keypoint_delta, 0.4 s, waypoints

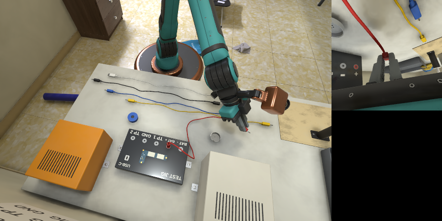R 281 536 237, 51 74 -44, 66 -1 75, 11. Camera 607, -1 87 49, 100 1 0

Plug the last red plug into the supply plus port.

R537485492435509480431510448
